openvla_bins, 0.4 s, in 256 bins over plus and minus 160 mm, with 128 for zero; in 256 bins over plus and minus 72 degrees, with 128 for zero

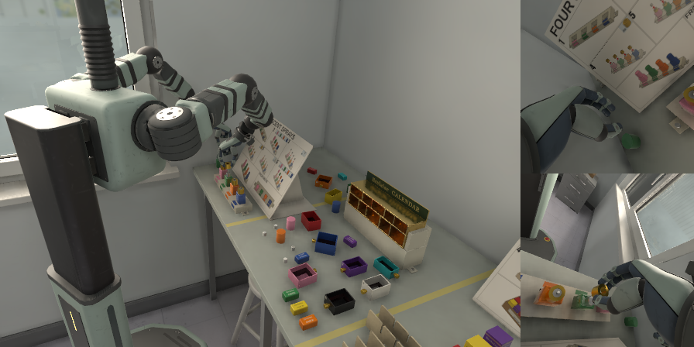R -125 -38 1338, -2 89 45, -100 -6 6, 16, tips 13 24 104, 21 53 105, 4 54 105, -8 35 47. L -158 -125 1510, -2 89 45, -91 17 -39, 22, tips 12 -22 105, 20 -57 106, 5 -57 105, -8 -33 56. Base. Camera 708, 2 -89 -46

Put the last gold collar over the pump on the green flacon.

127 128 139 128 128 128 5 127 127 129 128 128 128 128 128 128 128 129 127 128 128 128 128 128 128 70 128 128 128 128 128 128 128 128 128 128 128 128 128 128 128
